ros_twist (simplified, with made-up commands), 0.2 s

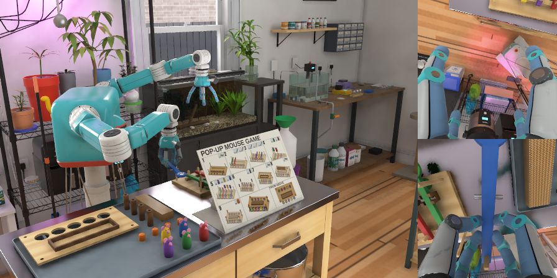R 364 -339 1058, 0 0 -100, -91 41 1, 19, tips 0 -16 122, 17 0 122, 0 16 122, -18 0 122. L 542 95 1226, 0 0 -100, 0 -100 0, 126, tips 0 73 123, 73 0 123, 0 -73 123, -73 0 123. Base. Camera 351 -1855 1625, 11 95 -29, 99 -12 -2

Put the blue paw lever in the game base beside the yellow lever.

right_twist: {linear: {x: 0.209, y: 0.106, z: 0.000}, angular: {x: 0.00, y: 0.00, z: 0.00}}
right_gripper: {position: 0.005}
right_thumb: {thumb_x: 0.000, thumb_y: 0.000, thumb_z: 0.000}
right_index: {index_x: 0.000, index_y: 0.000, index_z: 0.000}
right_middle: {middle_x: 0.000, middle_y: -0.005, middle_z: 0.000}
right_ring: {ring_x: 0.000, ring_y: 0.000, ring_z: 0.000}
left_twist: {linear: {x: 0.000, y: 0.000, z: 0.000}, angular: {x: 0.00, y: 0.00, z: 0.00}}
left_gripper: {position: 0.126}
left_thumb: {thumb_x: 0.000, thumb_y: 0.000, thumb_z: 0.000}
left_index: {index_x: 0.000, index_y: 0.000, index_z: 0.000}
left_middle: {middle_x: 0.000, middle_y: 0.000, middle_z: 0.000}
left_ring: {ring_x: 0.000, ring_y: 0.000, ring_z: 0.000}
cmd_vel: {linear: {x: 0.000, y: 0.000}, angular: {z: 0.00}}
